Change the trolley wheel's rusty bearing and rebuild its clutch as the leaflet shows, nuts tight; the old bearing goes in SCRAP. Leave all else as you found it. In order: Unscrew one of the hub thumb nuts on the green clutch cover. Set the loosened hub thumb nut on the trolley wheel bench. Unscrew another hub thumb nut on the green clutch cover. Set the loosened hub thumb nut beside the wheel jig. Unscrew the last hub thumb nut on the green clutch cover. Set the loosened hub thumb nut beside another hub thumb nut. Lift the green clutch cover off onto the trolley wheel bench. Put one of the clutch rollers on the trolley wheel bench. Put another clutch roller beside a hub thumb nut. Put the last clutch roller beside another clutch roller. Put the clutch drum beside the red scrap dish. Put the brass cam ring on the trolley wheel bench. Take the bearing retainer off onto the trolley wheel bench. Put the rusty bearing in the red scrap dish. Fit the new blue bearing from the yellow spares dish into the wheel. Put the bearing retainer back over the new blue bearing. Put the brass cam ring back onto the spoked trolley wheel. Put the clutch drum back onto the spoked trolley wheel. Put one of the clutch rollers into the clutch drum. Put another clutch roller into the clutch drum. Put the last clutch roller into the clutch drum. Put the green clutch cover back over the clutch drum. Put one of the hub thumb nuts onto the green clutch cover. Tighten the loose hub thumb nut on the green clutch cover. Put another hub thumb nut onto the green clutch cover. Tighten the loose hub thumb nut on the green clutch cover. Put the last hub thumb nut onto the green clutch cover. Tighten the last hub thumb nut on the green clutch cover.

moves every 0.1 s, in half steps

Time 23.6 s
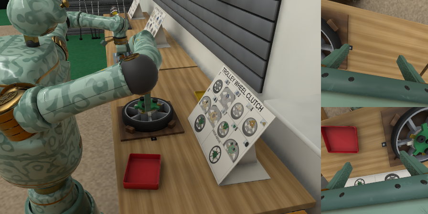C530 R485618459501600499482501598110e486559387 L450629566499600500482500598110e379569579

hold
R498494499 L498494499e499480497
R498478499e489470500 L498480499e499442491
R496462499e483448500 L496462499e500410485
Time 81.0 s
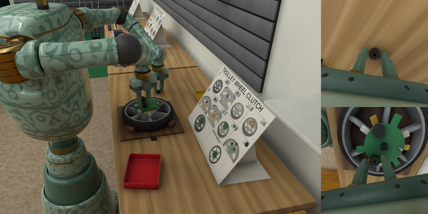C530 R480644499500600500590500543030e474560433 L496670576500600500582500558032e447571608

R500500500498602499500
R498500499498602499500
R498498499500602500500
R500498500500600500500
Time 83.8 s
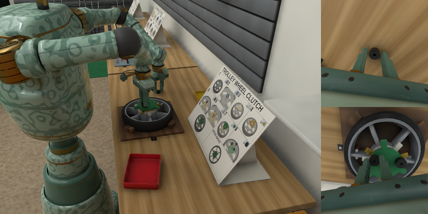C530 R481644499499600500440500580022e474555436 L496670576500600500582500558032e447571608

R499486502501476498500
R499486502
R499484502
hold
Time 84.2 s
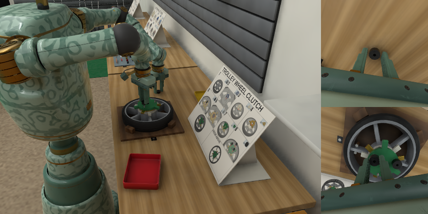C530 R481641500500600500432500573022e473553435 L496670576500600500582500558032e447571608

R499496497
hold
hold
R497486492500526500500 L500486500
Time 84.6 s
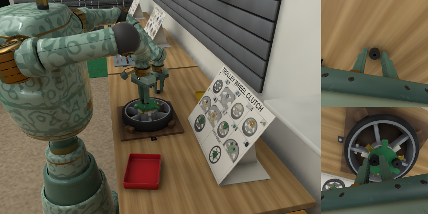C530 R481640500500600500432500573022e473553435 L496670576500600500582500558032e447571608

R493474480499554502500 L500470500500506500500
R483480450499582502500 L499454497500538500500
R476498426500600500500 L497442492501574498500
R472512414500608500500 L493440484501596498500
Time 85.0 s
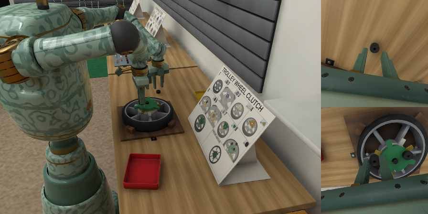C530 R478637490500600500482500598022e474549425 L495661576500600500594500533032e444568610

R470520413499608502500e502516419 L491444475500604500500e491482505
R469526415499610502500 L488454461502608501500e503484499
R471530415499610502500 L486462449502608501500e508490497
R471534415497608501500 L481472439500608500500e516492491
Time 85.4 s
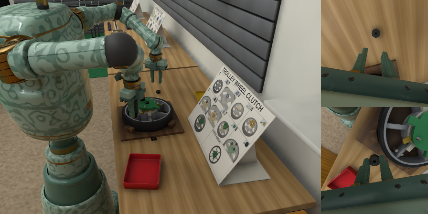C530 R471642472500600501559500581022e473554407 L493651568500600500590500456032e443566610

R472542420497608501500 L480478430500608500500
R477564433497602501500 L478480425500608500500
R484582448499588502500 L477482427500608500500
R490582472500562500500 L479482427500608500500
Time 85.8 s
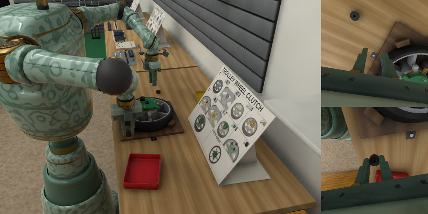C530 R467656457499600500598501520022e470566394 L489646552500600500530500405032e449565607

R494568489499536497500 L477482427500608500500
R497548497499516497500 L477482427500606500500e540496469
R497532501 L477482427500608500503e546490460
R500516500 L478484425500608500500e547494458
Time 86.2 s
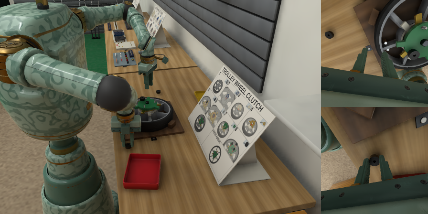C530 R466667456500600500600500503022e469575394 L484642536500600500451500413032e458564599

L478488425500608500500
L479492427500606500500
L479498429500602500500
L482510441499588502500
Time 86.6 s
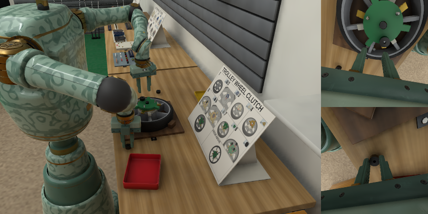C530 R466667456500600500600500503022e469576394 L479641520500600500404500474035e468565588

L489522457499570502500
L494526478498538499500
L497522492498512499500
L500512500
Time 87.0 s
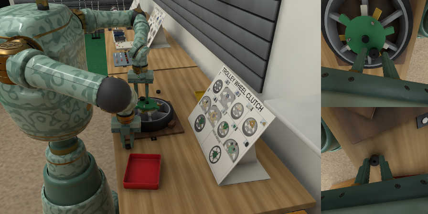C530 R466667456500600500600500503022e469576394 L478646515500600500400500507035e471570583

hold
L500500500500500500500
hold
R500502500500500500510
hold
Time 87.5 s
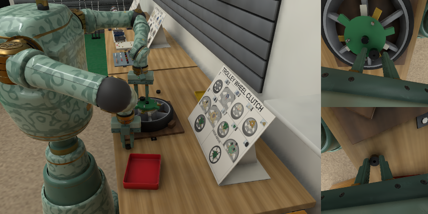C530 R466667456500600500600500503024e469576394 L478646515500600500400500507035e471571583

hold
hold
hold
hold
L500500500500500500465
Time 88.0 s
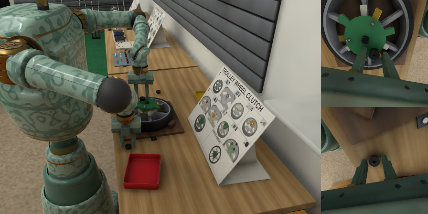C530 R466668456500600500600500503032e469576394 L478646515500600500400500507035e471571584

hold
R498500499
hold
hold
hold
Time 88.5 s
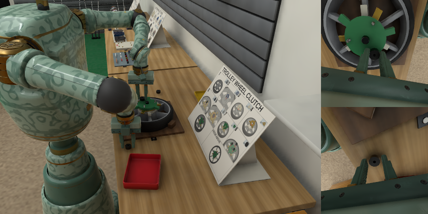C530 R466668456500600500600500503032e469576394 L478646515500600500400500507023e471571584

L498498499500454500500
L498498499500410500500
L498498499500392500500
L498500499500392500500
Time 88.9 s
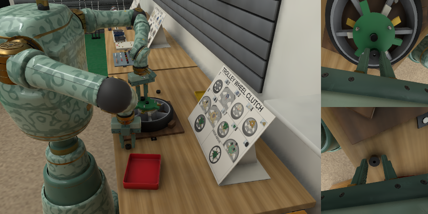C530 R466668456500600500600500503032e469576394 L478646515500600500415500447023e471569583

L498500499500392500500
L498500499500392500500
L496500499500392500500
L496500499500392500500
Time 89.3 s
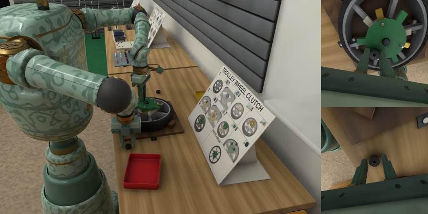C530 R466668456500600500600500503032e469576394 L478646515500600500480500402023e472566582

L496500499499390502500
L496500499497390501500
L496500499498392499500
L496500499500392500500e504484491
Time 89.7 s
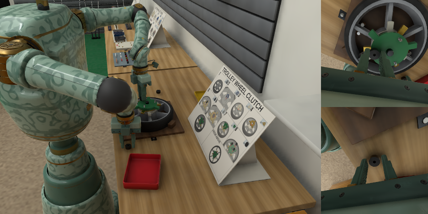C530 R466668456500600500600500503032e469576394 L478646515501600500557500418022e472564582

L498500499499390502500
L498500499499392502500
L498500499499392502500
L498500499499392502500
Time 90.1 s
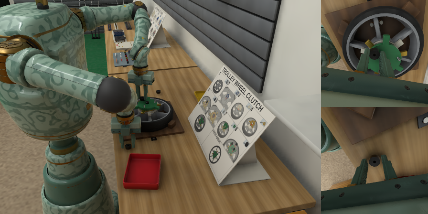C530 R466668456500600500600500503032e469576394 L478646515500600500599500485022e473561580

L498500499500390500500
L498500499500390500500
L498500499499392502500
L498500499499392502500
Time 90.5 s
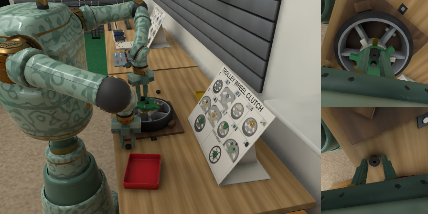C530 R466668456500600500600500503032e469576394 L478646515500600500579500561022e473558579

L498500499500392500500
L498500499500392500500
L498500499500392500500
L498500499498392499500
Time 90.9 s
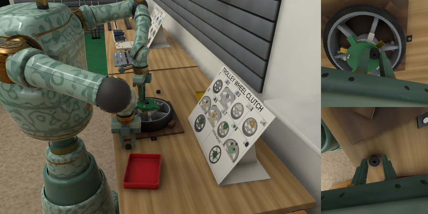C530 R466668456500600500600500503032e469576394 L478646515500600500511500599022e474556578

L498500499498392499500
L498500499500392500500
L498500499499390502500
L498500499497400501510
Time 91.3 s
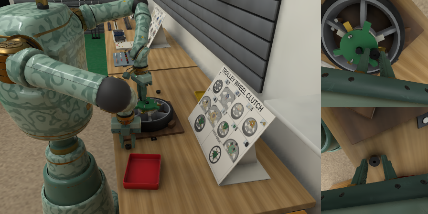C530 R466668456500600500600500503032e469576394 L478646515500600500436500576022e474553576

L498500499500442500508
L498500499500494500500
L500498500500550500500
L500498500500590500500
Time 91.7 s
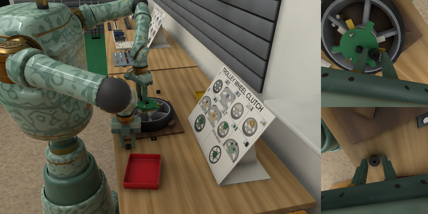C530 R466668456500600500600500503032e469576394 L478646515500600500443500582030e474552576

L500500500500608500500
L500500500500610500500
L499500502500610500500
L498498499500612500500
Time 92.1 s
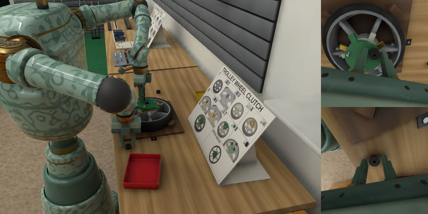C530 R466668456500600500600500503032e469576394 L478646515500600500521500598030e474555578

L498498499500610500500
L500500500500610500500
L500500500501610498500
L500500500501610498500e499508502
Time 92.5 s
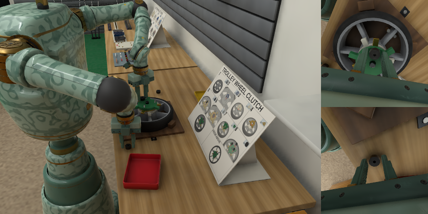C530 R466668456500600500600500503032e469576394 L478646515500600500586500551030e473558579

L498500499500610500500
L500498500500610500500
R500500500 L500498500500610500500
L498500499500610500500
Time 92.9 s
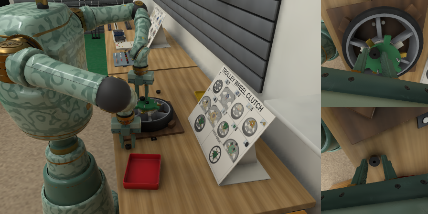C530 R466668456500600500600500503032e469576394 L478646515500600500598500482030e473561580

L498500499500612500500
L500498500500610500500
L499500502501610498500
L500500500499610497500
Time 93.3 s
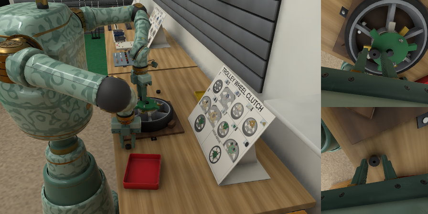C530 R466668456500600500600500503032e469576394 L478646515500600500545500411030e472563581

L500500500500610500500
L500498500500610500500
L498498499500610500500
L498500499500610500500
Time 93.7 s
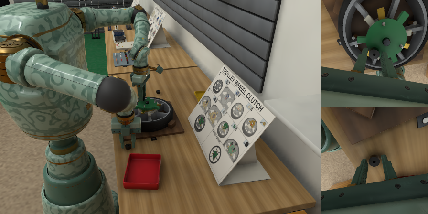C530 R466668456500600500600500503032e469576394 L478646515499600500465500406030e472566582

L500500500500610500500
L500500500500610500500e499508502
L500500500499610497500
L500498500499604497470
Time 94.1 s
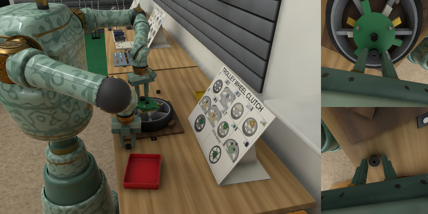C530 R466668456500600500600500503032e469576394 L478646515500600500408500462028e471569583

L498498499500568500500
L498498499500530500500
hold
hold
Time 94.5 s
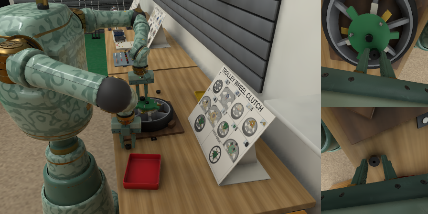C530 R466668456500600500600500503032e469576394 L478646515500600500401500483024e471570583

L498498499500454500500
L498498499499408502500
L498498499499388502500
L498498499499388502500
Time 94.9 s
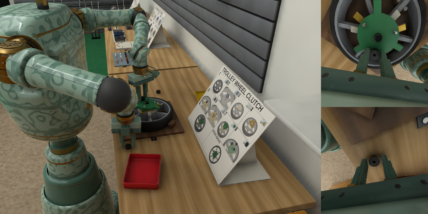C530 R466668456500600500600500503032e469576394 L478646515500600500431500427024e471568583

L498498499499388502500
L496498499499388502500
L496498499497388501500
L496498499497388501500
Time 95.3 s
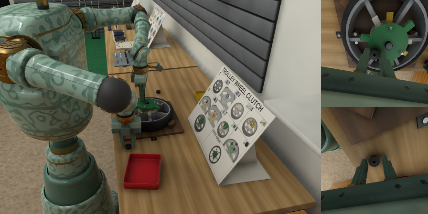C530 R466668456500600500600500503032e469576394 L478646515500600500508500400024e472566582

L496498499497386501500e503482493
L496498499497388501500
L496498499497388501500
L497498497498386499500
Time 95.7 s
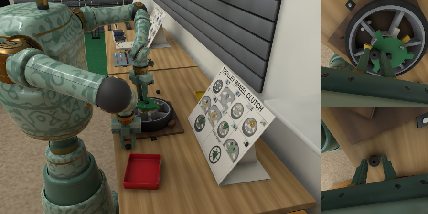C530 R466668456500600500600500503032e469576394 L478646515500600500572500431024e473562581

L497498497500388500500
L497498497497388501500
L497498497497388501500
L497500497500388500500
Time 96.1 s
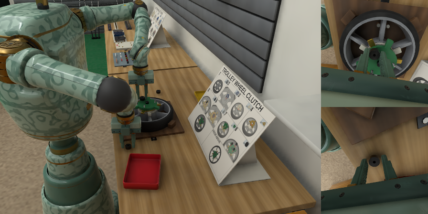C530 R466668456500600500600500503032e469576394 L478646515500600500598500518024e473559580

L499500497500388500500
L499500497498388499500
L499500497498388499500
L499500497498388499500
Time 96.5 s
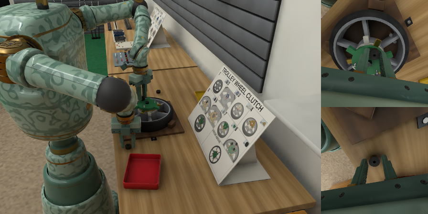C530 R466668456500600500600500503032e469576394 L478646515500600500553500585024e474557578

L499500497499386502500
L499500497499388502500
L498500499498388499500
L498500499498388499500
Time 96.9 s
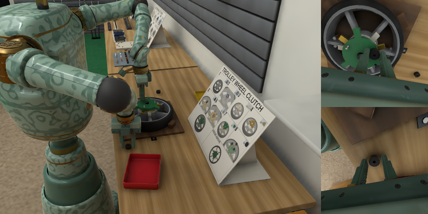C530 R466668456500600500600500503032e469576394 L478646515500600500472500596024e474554577

L498500499498388499500
L498500499500396500510
L498500499500440500506
L500498500498494499500
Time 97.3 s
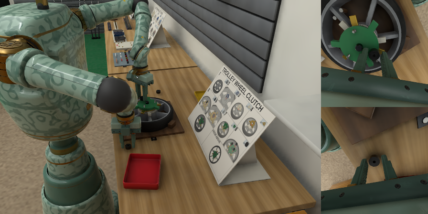C530 R466668456500600500600500503032e469576394 L478646515500600501424499566030e475551575

L500498500498550499500
L500498500500590500500
L500500500500608500500
L500500500500610500500
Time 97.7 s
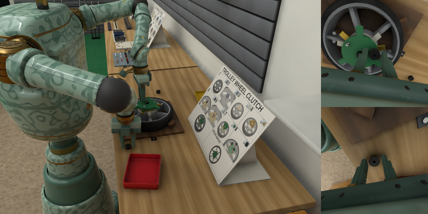C530 R466668456500600500600500503032e469576394 L478646515500600500480500598030e474553576

L500500500500610500500
L498500499500610500500
L498498499500610500500
L500498500500610500500
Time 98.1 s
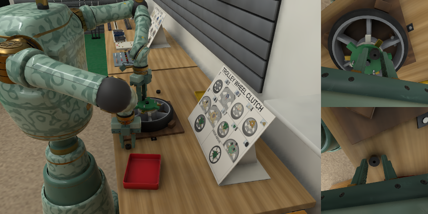C530 R466668456500600500600500503032e469576394 L478646515500600500558500582030e474556578

L500500500500612500500
L499500502501610498500
L500498500501610498500
L498500499500610500500
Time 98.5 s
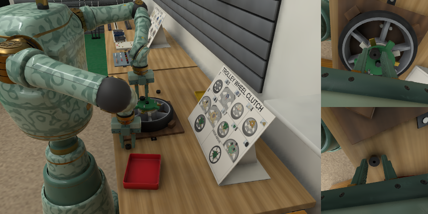C530 R466668456500600500600500503032e469576394 L478646515500600500599500512030e473559580

L498500499500610500500
L500500500500610500500
L500498500500610500500
L500498500500610500500
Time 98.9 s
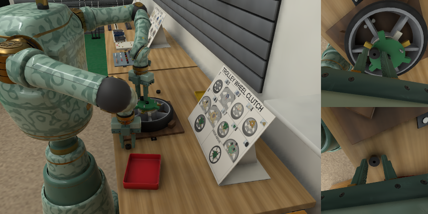C530 R466668456500600500600500503032e469576394 L478646515499600500577501436030e473562581

L498500499501610498500e499508502
L500500500499610497500
L500500500500610500500
L500500500500610500500
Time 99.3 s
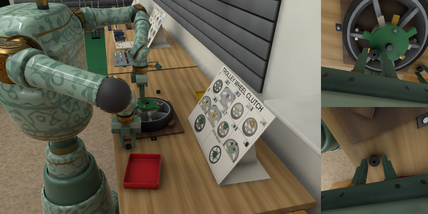C530 R466668456500600500600500503032e469576394 L478646515500600500505500400030e472565582

L500498500500610500500
L497498501500610500500
L498500499500610500500
L500500500501610498500
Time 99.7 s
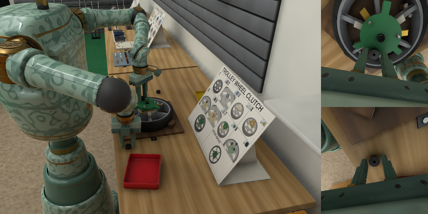C530 R466668456500600500600500503032e469576394 L478646515499600500438500422030e471568583

L500500500498610499500
L498498499500604500470
L500498500500568500500
L498498499500530500500
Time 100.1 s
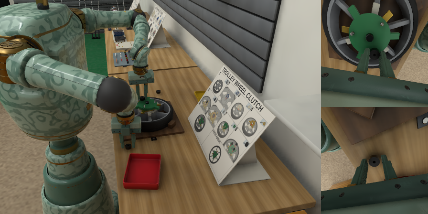C530 R466668456500600500600500503032e469576394 L478646515500600500402500479022e471570583

hold
L498498499500502500500
hold
hold
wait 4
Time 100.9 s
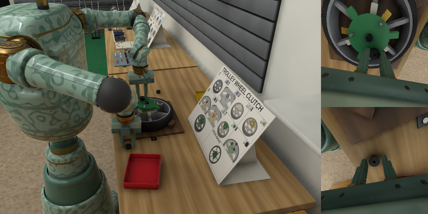C530 R466668456500600500600500503032e469576394 L478646515500600500401500483022e471570584

L498496499500454500500e503486499
L498496499500406500500
L498496499500388500500
L496496499500390500500
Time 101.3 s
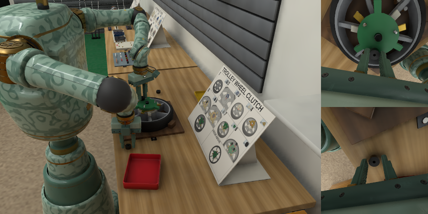C530 R466668456500600500600500503032e469576394 L478646515500600500425500434022e471568583

L496496499498388499500
L496496499498388499500
L496496499499388502500
L496498499499388502500
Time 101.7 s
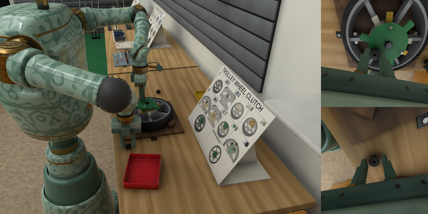C530 R466668456500600500600500503032e469576394 L478646515500600500508500400022e472565582

L496498499499386502500
L496498499500386500500
L496498499500388500500
L496498499497388501500
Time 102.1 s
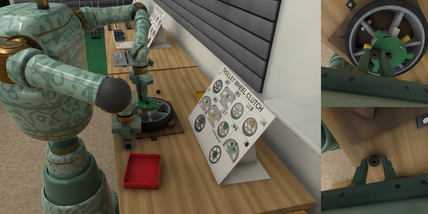C530 R466668456500600500600500503032e469576394 L478646515500600500579500439022e473562581

L496498499497388501500
L496498499500388500500
L496498499500388500500
L496498499499388502500e504480491
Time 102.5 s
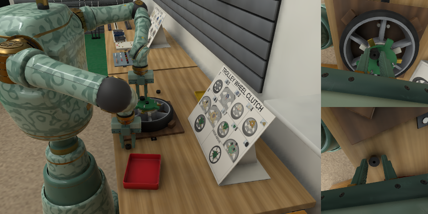C530 R466668456500600500600500503032e469576394 L478646515500600500598500518022e473560580

L496498499499388502500
L496498499499388502500
L496498499497388501500
L496498499498388499500
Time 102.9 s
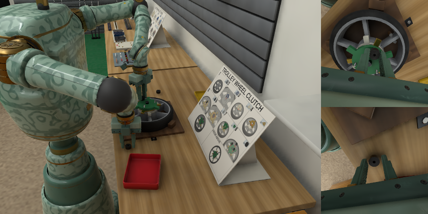C530 R466668456500600500600500503032e469576394 L478646515500600500553500585022e474556578

L498498499500388500500
L498498499499386502500
L498498499499388502500
L498498499500388500500
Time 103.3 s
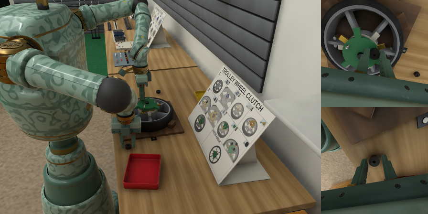C530 R466668456500600500600500503032e469576394 L478646515500600500472500596022e474553576

L498498499498388499500
L498498499498396499510
L497498501500440500508
L497498501500494500500
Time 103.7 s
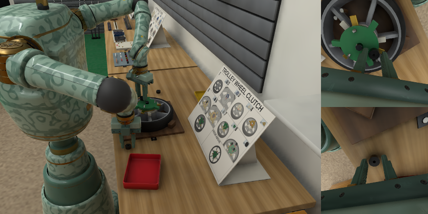C530 R466668456500600500600500503032e469576394 L478645515500600500424500565030e474550575

L500498500500546500500
L500500500500584500500
L500500500500600500500
L500500500500602500500
